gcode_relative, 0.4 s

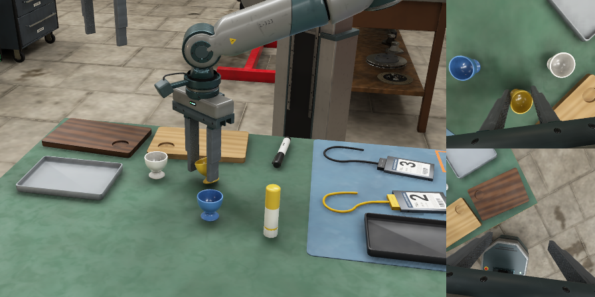R 601 -100 212, 0 0 -100, 0 -100 0, 128. L 661 325 31, 0 0 -100, 0 -100 0, 47. Camera 1321 1068 580, -62 -64 -45, -72 69 1

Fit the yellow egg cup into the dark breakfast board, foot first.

T1 G91 G1 X0.0 Y0.1 Z0.0
T2 G91 G1 X3.1 Y-14.7 Z31.2 A0.0 B0.0 C0.0 S41.3
